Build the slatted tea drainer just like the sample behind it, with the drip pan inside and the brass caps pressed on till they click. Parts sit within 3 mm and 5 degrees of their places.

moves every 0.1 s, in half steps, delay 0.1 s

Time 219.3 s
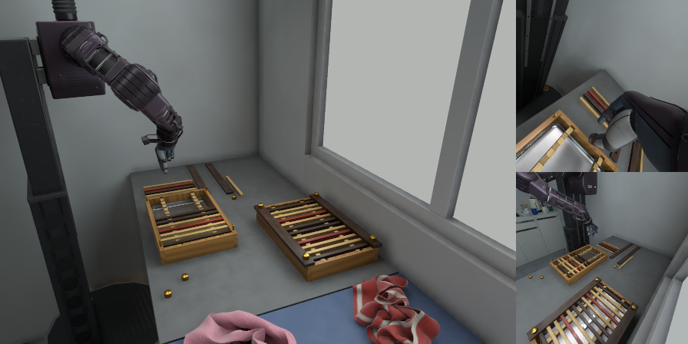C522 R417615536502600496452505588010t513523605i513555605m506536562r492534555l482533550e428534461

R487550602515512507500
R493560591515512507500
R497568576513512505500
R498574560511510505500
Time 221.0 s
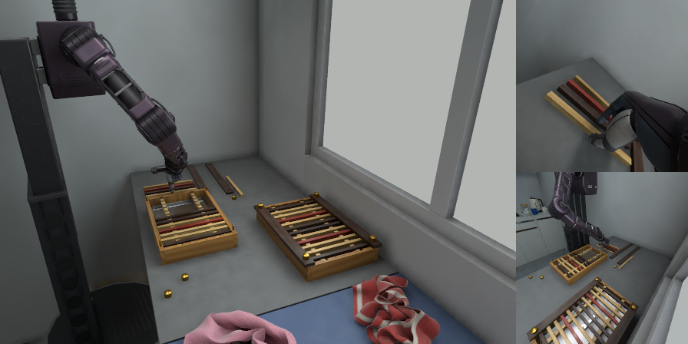C522 R415646563496599510463490592010t513523605i513555605m506536562r492534555l482533550e430564487

R497522502
R500512503502500499500e502500510
R498504501
hold
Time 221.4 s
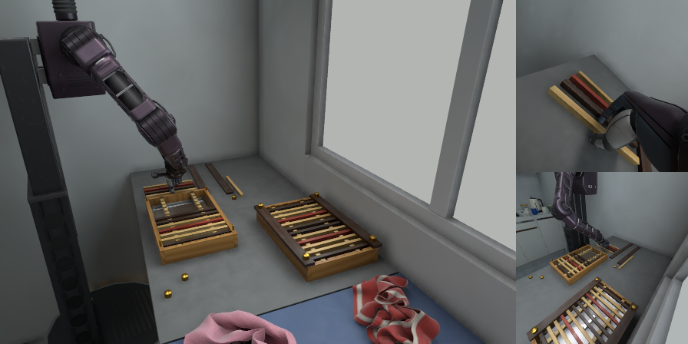C522 R415650563496599510463489592010t513523605i513555605m506536562r492534555l482533550e429565489

hold
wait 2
Rt499506500i500495500
hold
Rt500507500i501494500
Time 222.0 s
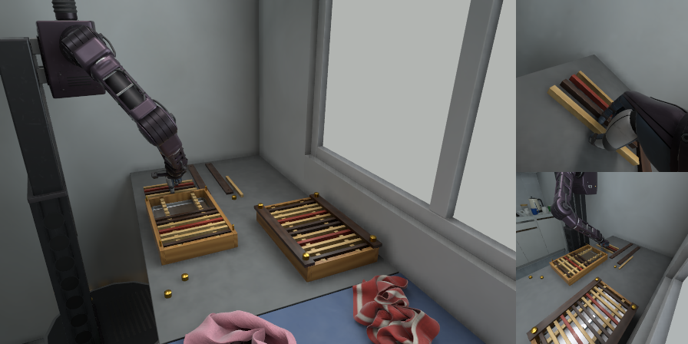C522 R415650563496599510463489592009t513524605i513555606m506536562r492534555l482533550e430565490

Rt500507500i501494500
Rt500506499i500494500
Ri500496498
Rt501509496i501491496m500500498r500500499l500500498
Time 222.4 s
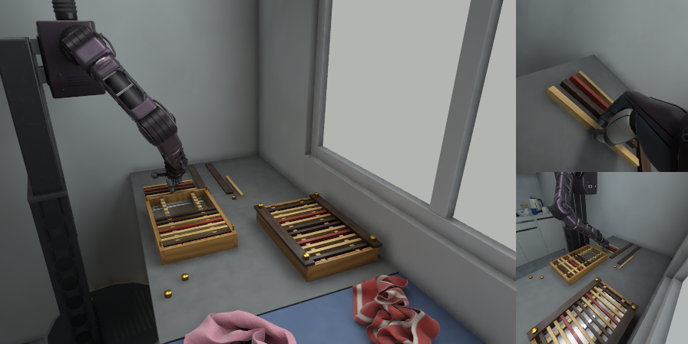C522 R415650563496599510463489592001t512530606i513550606m506537562r492534555l482533550e430565490

Rt502513495i503487494m500500497r500500497
Ri502488495l501500498
Ri502488496m500500497l501500498
Rm500500497r500500498
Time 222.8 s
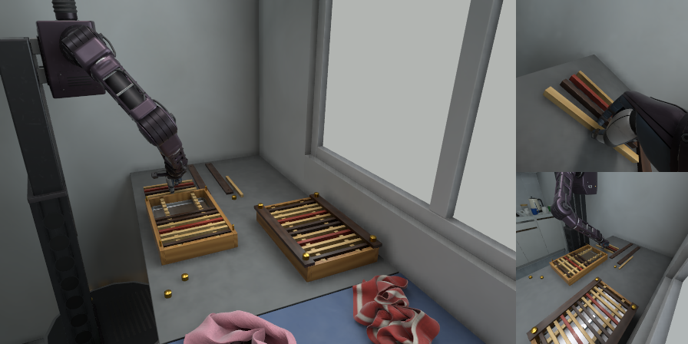C522 R415650563496599510463489592000t512530605i514549605m506537560r492534553l482533548e430565490

Rr500500498l500500498
hold
Rm500500498r500500498l501499499
hold
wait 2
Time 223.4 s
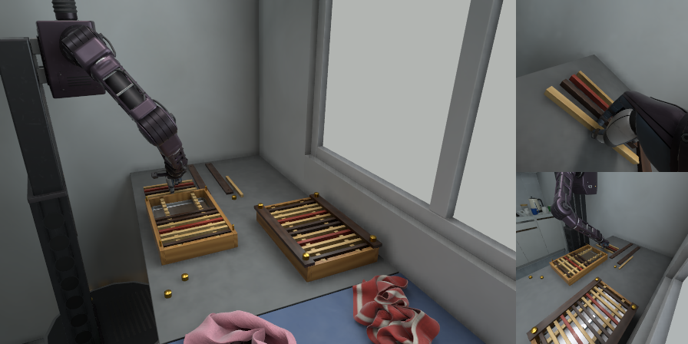C522 R415650564496599510463489592000t512530605i513549605m506537555r492534550l483532546e430565490

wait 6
R498484501
R498464501
R502438496
R505420487
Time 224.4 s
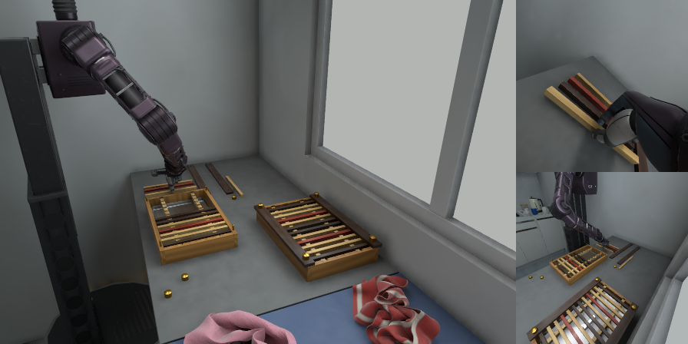C522 R415647564496599510463489592000t512530605i513549605m506537555r492534550l483532546e430563488

R513414466498500501500
R522422448497500500500
R532438428497500500500
R538458415496500498500
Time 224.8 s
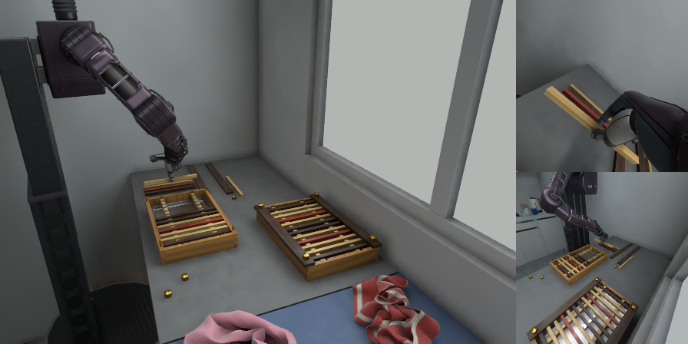C522 R418631557496600509463490592000t512530605i513549605m506537555r492534550l483532546e432554478

R540478408494502499500
R541490405
R541498405494500499500
R542502407496500498500
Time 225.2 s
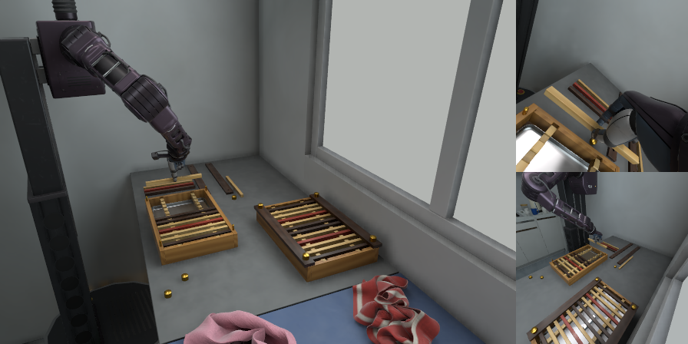C522 R425626539497600507464493593000t512530605i513549605m506537555r492534550l483532546e430541466

R539508414496500498500
R537514417496500498500
R534524427
R528532439497500500500
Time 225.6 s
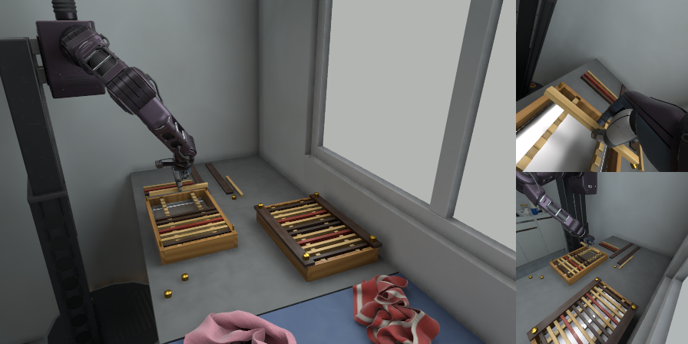C522 R433627521498600504464496593000t512530605i513549605m506537555r492534550l483532546e426535459

R518538460
R509534481
R502522496499500498500
hold
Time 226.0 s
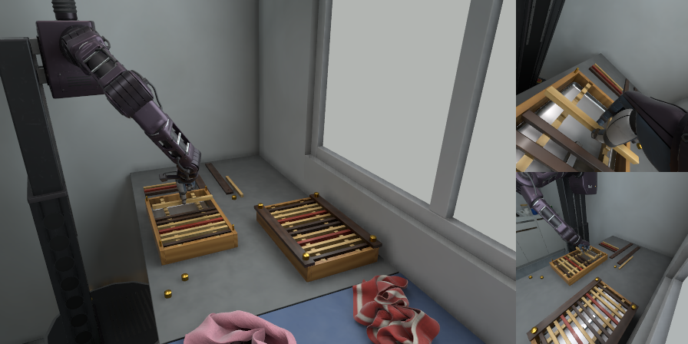C522 R438634512498600503464496593000t512530605i513549605m506537555r492534550l483532546e424538459

hold
hold
hold
hold
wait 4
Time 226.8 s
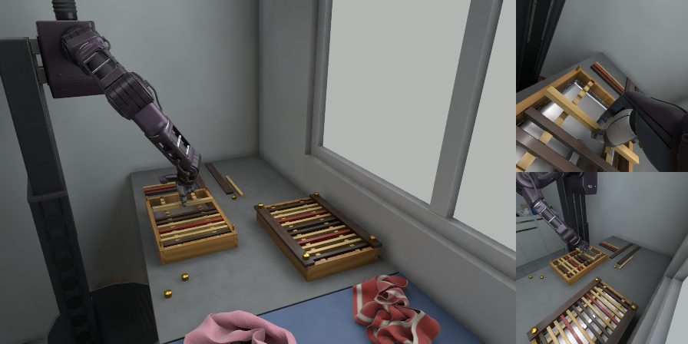C522 R438635512499600503464497593000t512530605i513549605m506537555r492534550l483532546e424539460

R501502502500500493500
R503506500502500489500
R502512499502500489500
R497514500
R496512501
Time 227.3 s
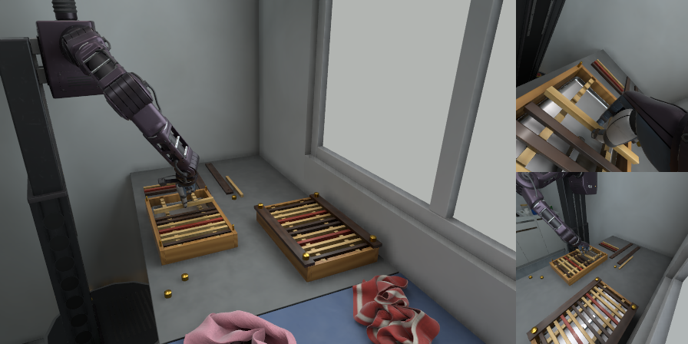C522 R438636511504600504464498593000t512530605i513549605m506537555r492534550l483532546e424539459

R496508501500500503500
R498508501499500506500
R500506503497500507500
R499508506496500505500
